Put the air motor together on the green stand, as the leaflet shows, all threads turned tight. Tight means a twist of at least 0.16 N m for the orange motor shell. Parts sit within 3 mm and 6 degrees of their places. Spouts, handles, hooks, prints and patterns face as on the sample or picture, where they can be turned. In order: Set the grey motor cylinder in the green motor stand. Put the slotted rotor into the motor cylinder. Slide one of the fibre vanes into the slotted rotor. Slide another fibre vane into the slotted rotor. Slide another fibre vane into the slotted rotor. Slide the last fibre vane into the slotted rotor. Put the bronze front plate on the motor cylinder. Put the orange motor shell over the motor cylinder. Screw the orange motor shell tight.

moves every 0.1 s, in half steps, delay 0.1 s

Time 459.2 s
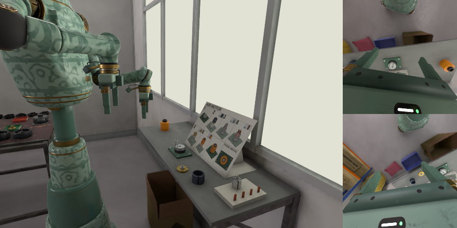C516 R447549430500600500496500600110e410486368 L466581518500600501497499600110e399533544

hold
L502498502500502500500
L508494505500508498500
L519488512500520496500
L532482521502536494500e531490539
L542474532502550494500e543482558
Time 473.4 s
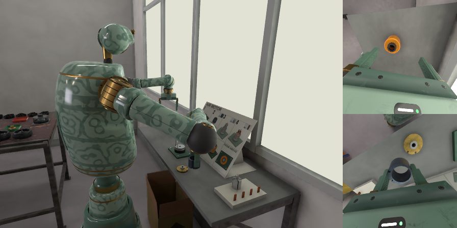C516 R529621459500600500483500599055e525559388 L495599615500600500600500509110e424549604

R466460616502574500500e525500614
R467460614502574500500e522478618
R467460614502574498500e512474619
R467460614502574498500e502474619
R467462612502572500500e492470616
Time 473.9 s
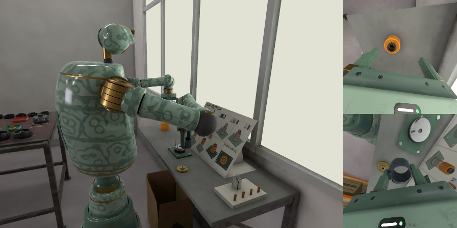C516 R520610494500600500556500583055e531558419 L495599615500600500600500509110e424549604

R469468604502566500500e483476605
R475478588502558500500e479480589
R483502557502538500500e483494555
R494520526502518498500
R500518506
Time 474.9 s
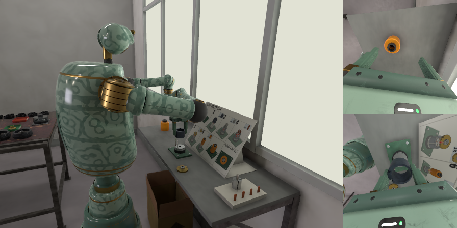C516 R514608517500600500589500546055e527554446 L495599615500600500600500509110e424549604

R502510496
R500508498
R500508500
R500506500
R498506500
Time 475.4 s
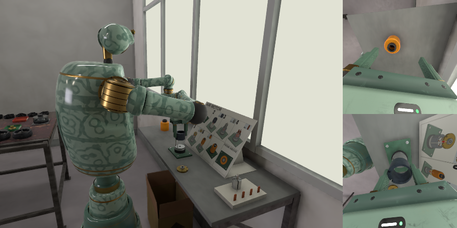C516 R514611516500600500589500546055e527555445 L495599615500600500600500509110e424549604

R498506498
R498504498
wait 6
R498496500
hold
hold
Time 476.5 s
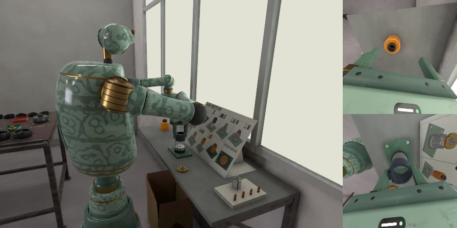C516 R514612516500600500589500546055e527556445 L495599615500600500600500509110e424549604

hold
R500516498
R500536498
R500544498e494514502
R498540500e494510503
R498526500
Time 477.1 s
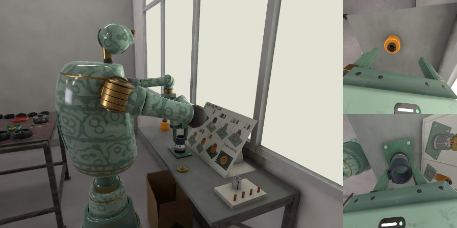C516 R514618516500600500589500546055e526559445 L495599615500600500600500509110e424549604

R500512498500500500514
hold
hold
hold
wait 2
R498484500
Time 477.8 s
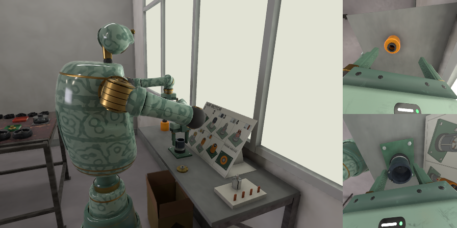C516 R514623516500600500589500546069e525560445 L495599615500600500600500509110e424549604

R498464500
R500440500
R503428492500498502460
R521436466500494502460
R541458435500488500471
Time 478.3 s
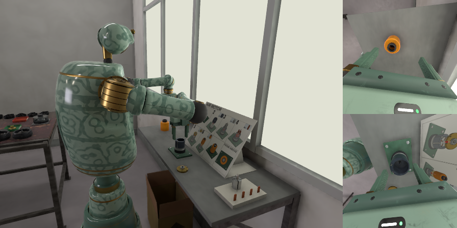C516 R514611516500600500589500546053e528553444 L495599615500600500600500509110e424549604

R557482412498484500500e529482412
R564500403498484500500e522494401
R566510401500482502500
R566510401500482500500
R566508399498482500500
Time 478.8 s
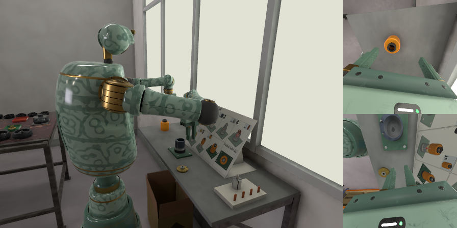C516 R529607493500600501581500558024e534549421 L495599615500600500600500509110e424549604

R565508399498482500500
R566508401500484500500
R566508401500484500500
R564508401498482500500
R564508401498482500500
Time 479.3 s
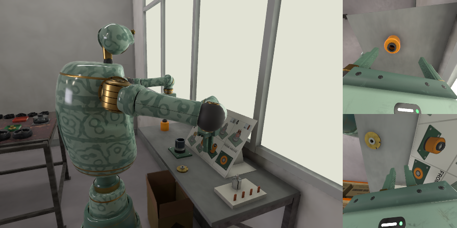C516 R547609466500600501571500571024e531545396 L495599615500600500600500509110e424549604

R564508401500484500500
R566508401500484500500
R562508409498484500500
R553506420498486500500
R537504441500490498500
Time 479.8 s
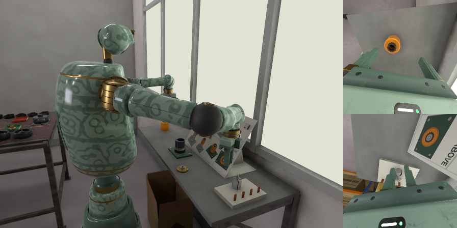C516 R562612442499600500560500580024e525542380 L495599615500600500600500509110e424549604

R523502462500492498500
R511500483
hold
hold
hold
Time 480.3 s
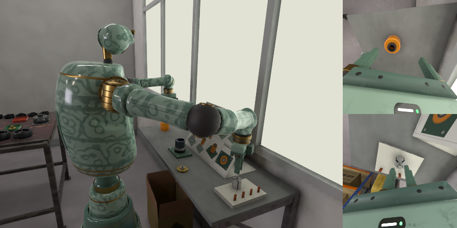C516 R570613431500600500554500584024e524541377 L495599615500600500600500509110e424549604

R498510498
R500522498
R500530500
R498530500
R500522500
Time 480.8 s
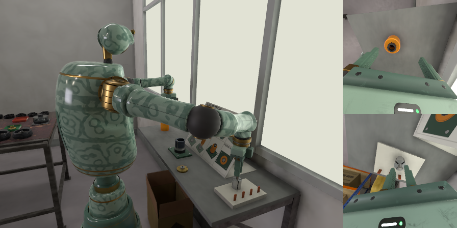C516 R570617431500600500554500584024e524543378 L495599615500600500600500509110e424549604

R500510500
hold
R498500500
R498500500500500500476
hold
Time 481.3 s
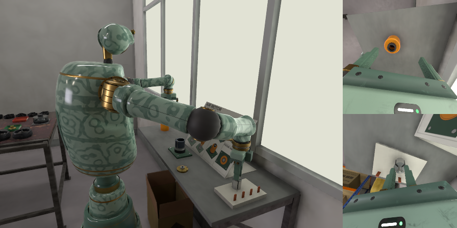C516 R570620431500600500554500584024e524545378 L495599615500600500600500509110e424549604

R500498500
hold
hold
hold
R500480500
R496462506
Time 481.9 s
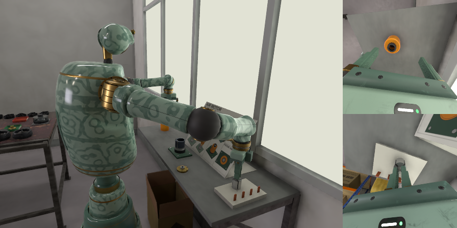C516 R570620431500600500554500584009e524545378 L495599615500600500600500509110e424549604

R480448528500496500500
R461444557500490500500
R445454582500486500500
R436470597500486500500
R431476603500484500500
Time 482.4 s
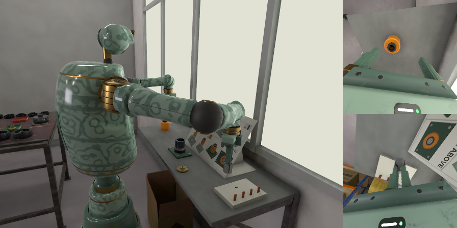C516 R561608444500600500547500588009e526540381 L495599615500600500600500509110e424549604

R429478605500484500500
R429478605500484500500e524504572
R429476605500484500500
R429476603502484502500
R431476603502484500500
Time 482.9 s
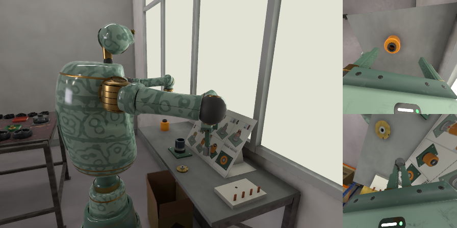C516 R543602473500600499534501594009e533540399 L495599615500600500600500509110e424549604

R431478603500484500500
R429478603500482500500
R429478605502482500500
R431478603502484500500e485498603
R436482595500486500500
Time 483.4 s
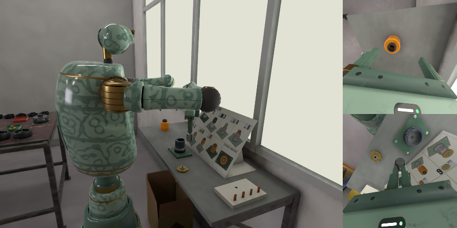C516 R524597501500600499518501598009e535538427 L495599615500600500600500509110e424549604

R443492584500486500500
R464510553
R484524523502496500500
R496518504
R500506498
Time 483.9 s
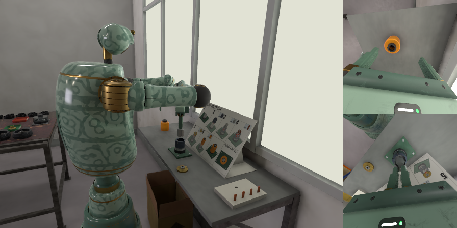C516 R514599517500600499510501600009e530539446 L495599615500600500600500509110e424550604

hold
hold
R500504498500502500500
R502512498
R502518498500502500500
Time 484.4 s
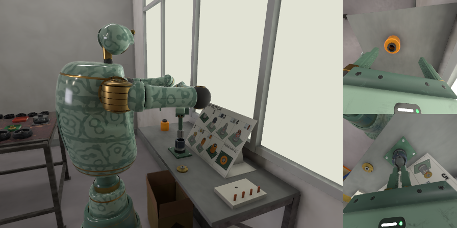C516 R514600517500600500511500599009e530540446 L495599615500600500600500509110e424550604

R500522498
R498526500
R498530500
R498530498
R496526498
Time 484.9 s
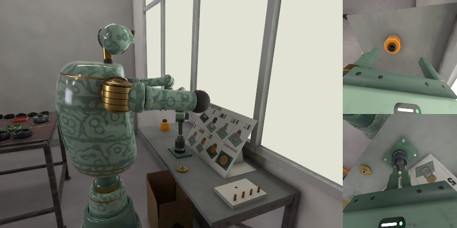C516 R514607517500600500511501599009e529544446 L495599615500600500600500509110e424550604

R498518498
R498512498
R500508500
R500506500
R498506500
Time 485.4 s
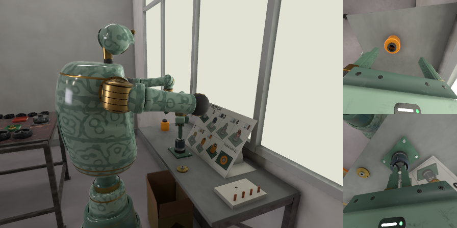C516 R514612516500600500511500599009e529547446 L495599615500600500600500509110e424550604

R498506498
hold
hold
R500498500
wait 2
R498500500
R498504500500500500510e498510498
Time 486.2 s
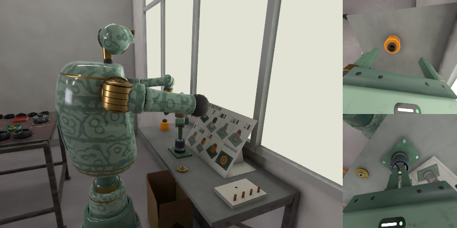C516 R514614516500600500511500599009e528548446 L495599615500600500600500509110e424550604

R498504498500500500509
R500502498
hold
hold
hold
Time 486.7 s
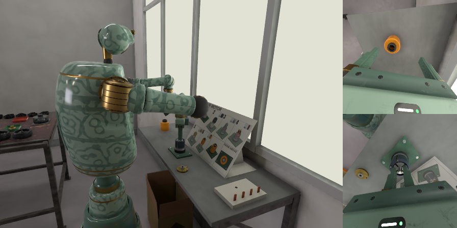C516 R514615516500600500511500599018e528549446 L495599615500600500600500509110e424550604

R498480500
R500460496500502500500
R510446479500514500500
R520444453500532500495
R534470423500554500500
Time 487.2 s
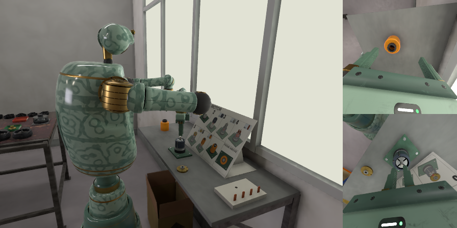C516 R515606513500600500519500598018e530545444 L495600615500600500600500509110e424550604

R547502397500572500500e523518392
R552520384500580500500e514534379
R554522384500580500500e504530378
R552524384500580500500e494526381
R552522386498580500500e483522384
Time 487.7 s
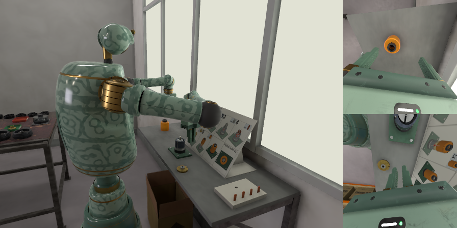C516 R528607485500600501576500565013e534549416 L495599615500600500600500509110e424550604

R552522386498582500500
R554522384500582500500
R554522384500580500500
R552520386498580500500
R552520386498580500500
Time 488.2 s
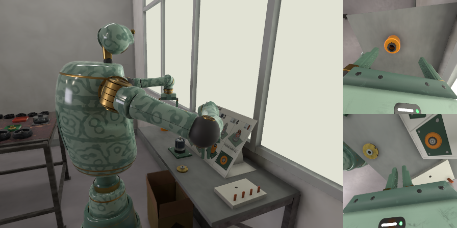C516 R541613457500600501600500501013e526553386 L495599615500600500600500509110e424549604

R552522386500580500500
R552522386500580500500
R552520386498578498500
R549518396498572498500
R542516409500564500500
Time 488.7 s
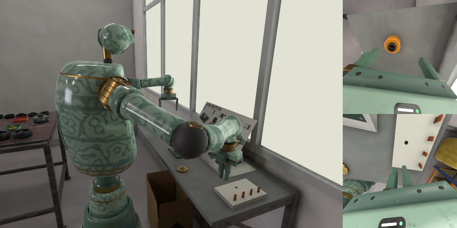C516 R556619423500600500569500427013e514552367 L495599615500600500600500509110e424549604

R529512434500548500500
R520508457498530498500
R510502481498514498500
hold
hold
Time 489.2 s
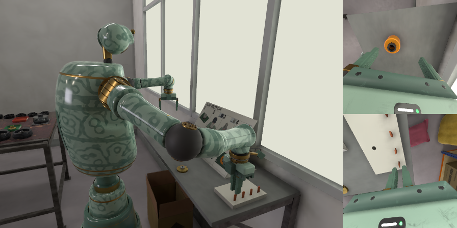C516 R562621410500600500542500409013e510551362 L495599615500600500600500509110e424549604

R498500500
R498502500
R498514500
R500524502
R500522502
R500512500
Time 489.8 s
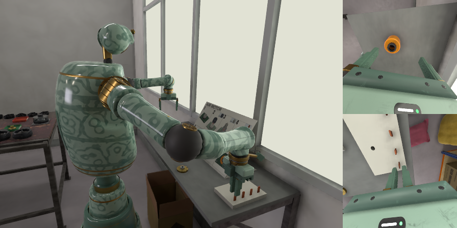C516 R562624410500600500542500409013e510552363 L495599615500600500600500509110e424549604

R498506500
hold
hold
R500498498500500500487
hold
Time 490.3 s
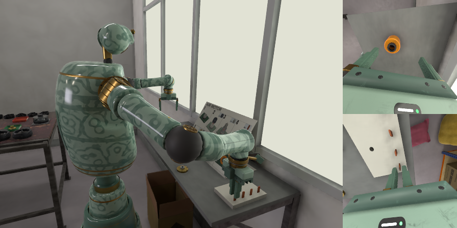C516 R562626411500600500542500409013e510553363 L495599615500600500600500509110e424549604

hold
hold
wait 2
R500482500
R498462504500498500500
R488446525500488500500
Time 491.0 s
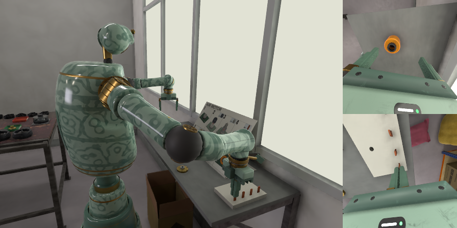C516 R562625410500600500542500409002e510552363 L495599615500600500600500509110e424549604

R476440552502478500500
R463452581502464498500
R451468604504454496500
R446478614502450498500
R446478614502450500500
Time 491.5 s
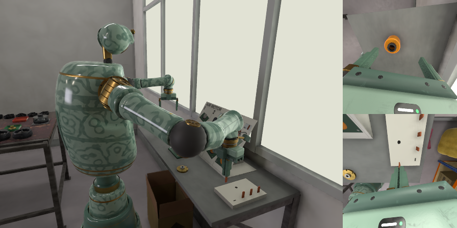C516 R555612427502600502564500423002e514550366 L495599615500600500600500509110e424549604

R448476614502450500500
R447478612502450500500
R445478612500450500500
R444476614500452500500
R446476614500452500500
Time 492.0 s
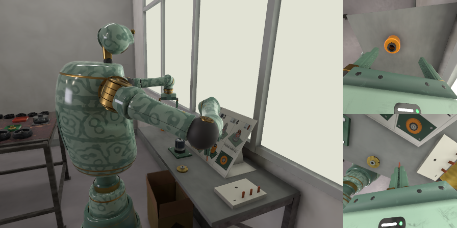C516 R540607458502600503592500461002e526553385 L495599615500600500600500509110e424549604

R449478612502450500500
R447478612502450502500
R445476612500450502500
R447476612500450500500
R449480610502452500500
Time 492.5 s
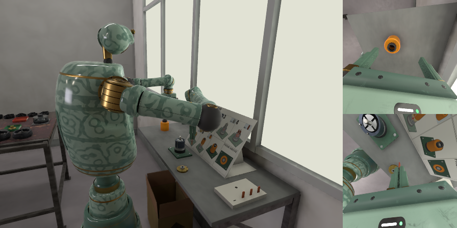C516 R526601489499600502600500507002e534550415 L495599615500600500600500509110e424549604

R454498597502458500500e486498597
R462518577502466500500e482512575
R478534542502480500500e485522541
R495536514
R500524498
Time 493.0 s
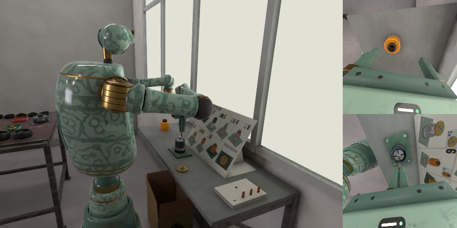C516 R516602512499600502592500540002e531549439 L495600615500600500600500509110e424549604

hold
hold
R500500500
R500500500
R500502502
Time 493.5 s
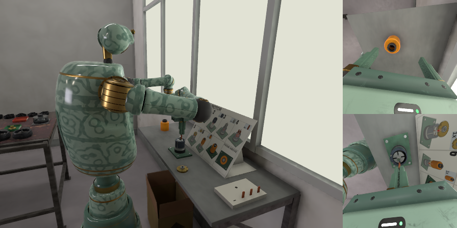C516 R516605512499600503592500540002e530551439 L495599615500600500600500509110e424549604

R498506506500502500500
R498508506
R498508502
R500508500
R500508498
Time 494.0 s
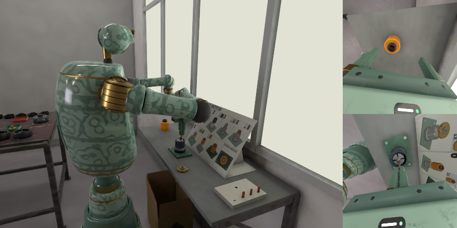C516 R516607513498600503592500539002e530552440 L495599615500600500600500509110e424549604

R498508498
R498508500
R500504500
hold
hold
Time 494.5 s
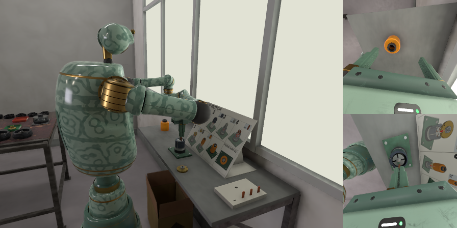C516 R516609513498600503592500539002e529553440 L495599615500600500600500509110e424549604

R498512500
R498524500
R500530500
R500528500
R500518500
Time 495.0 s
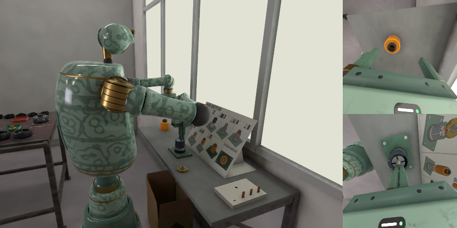C516 R516614513498600503592500539002e529556440 L495599615500600500600500509110e424549604

R498508500
hold
R500500500500500500511
hold
hold
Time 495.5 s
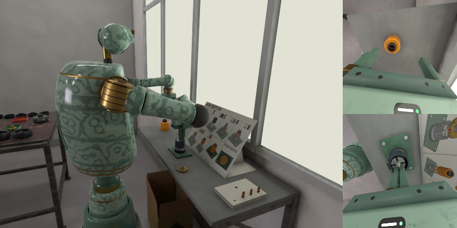C516 R516616513499600503592500539013e528557440 L495599615500600500600500509110e424549604

hold
hold
hold
R498484498
R498464498
R500438498500502500500
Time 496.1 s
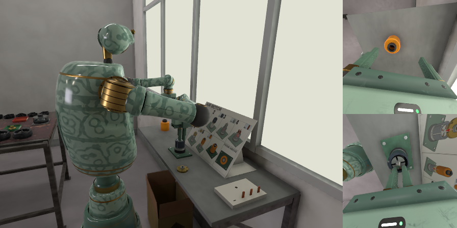C516 R516614513499600503592500539013e528556440 L495599615500600500600500509110e424549604

R505418490500504500500
R519416463496516500500e518454471
R537432435494530498500e521464446
R549470412496538498500e519486419
R556506400498544500500e512510401
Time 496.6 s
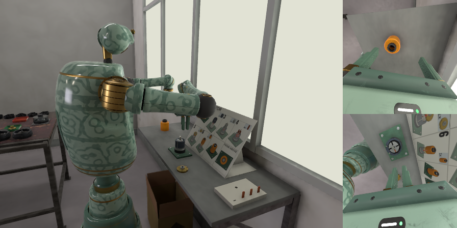C516 R521595503500600501597499525013e533546433 L495599615500600500600500509110e424549604

R559526396498546502500
R559532396498546500500
R559532398498546500500
R557532398500546500500
R557532398500546500500
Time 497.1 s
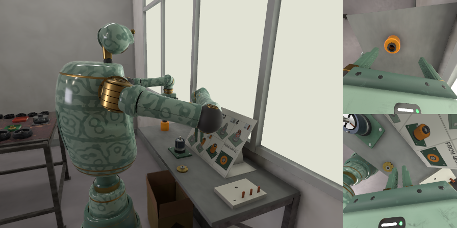C516 R535601478500600500599500486013e533549406 L495599615500600500600500509110e424549604

R559532398498546500500
R559532398498546500500
R556532400500544500500
R556532400500544500500
R557530398500546498500
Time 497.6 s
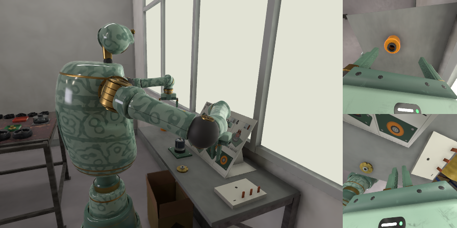C516 R552611448499600501582501443013e525552383 L495599615500600500600500509110e424549604

R557530398498546498500
R556530400498544500500
R554528408500540500500
R547526420500536498500
R533518441500528498500
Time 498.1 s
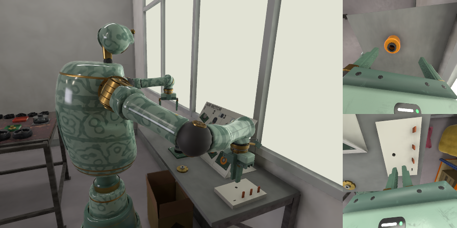C516 R567620421499600500552501415013e517552371 L495599615500600500600500509110e424549604

R519510463500516498500
R509504483498508500500
hold
hold
hold
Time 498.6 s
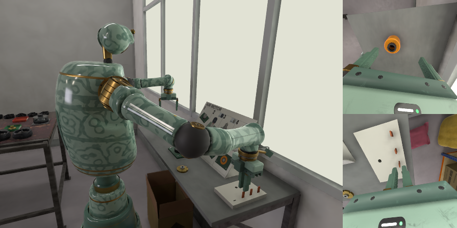C516 R571622414500600500542500409013e516553370 L495599615500600500600500509110e424549604

R498512500
R500524500
R500522502
R500512502
R498506500
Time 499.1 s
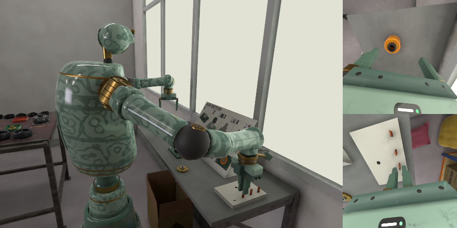C516 R571626415499600500542500409013e516554371 L495599615500600500600500509110e424549604

hold
hold
R500498500500500498487
hold
hold
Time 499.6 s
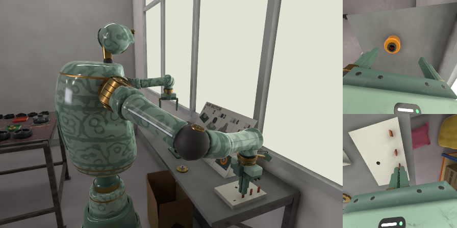C516 R571626415500600500542500409002e516555371 L495599615500600500600500509110e424549604

hold
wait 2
R500482500
R498464502
R486448519
R472440544
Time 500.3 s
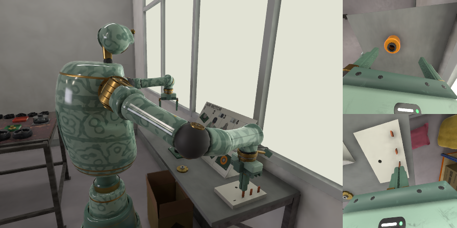C516 R570621415501600500542499409002e516553370 L495599615500600500600500509110e424549604

R454450570
R440468591e516510523
R435476601
R435478603502502502500
R433476603
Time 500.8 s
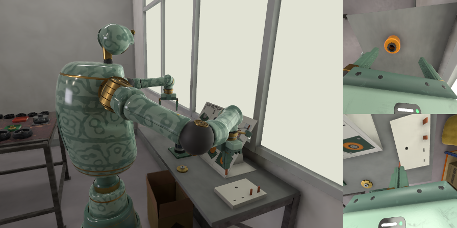C516 R557611437501600500542499409002e519553374 L495599615500600500600500509110e424550604

R431478603
R435478601500500500500
R435478601
R433476603500502500500
R433476603e524496594
